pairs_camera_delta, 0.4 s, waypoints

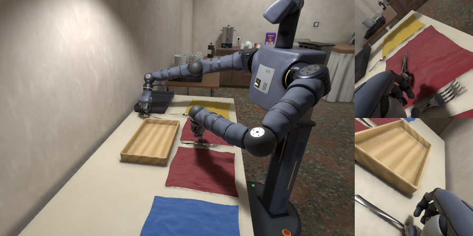R -191 -41 1363, 0 90 44, -23 43 -87, 8, tips 17 30 106, 18 64 108, 6 43 74, -10 40 66, -22 39 59. L 120 105 1071, 1 88 47, -18 46 -87, 8, tips 18 -30 106, 18 -63 108, 6 -43 74, -10 -40 66, -22 -39 60. Base. Camera 1409, -1 -90 -44

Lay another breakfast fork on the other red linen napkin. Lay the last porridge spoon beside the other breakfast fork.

R: position x=+0 y=+35 z=+17 grip=+1 thumb thumb_x=+0 thumb_y=-1 thumb_z=+1 index index_x=+0 index_y=-1 index_z=+0 middle middle_x=+0 middle_y=+0 middle_z=+0 ring ring_x=+0 ring_y=+0 ring_z=-1 little little_x=+0 little_y=+0 little_z=+0 | L: position x=+0 y=+36 z=+17 thumb thumb_x=+0 thumb_y=+0 thumb_z=+1 index index_x=+0 index_y=+0 index_z=+0 middle middle_x=+0 middle_y=+0 middle_z=+0 ring ring_x=+0 ring_y=+0 ring_z=+0 little little_x=+0 little_y=+0 little_z=+0
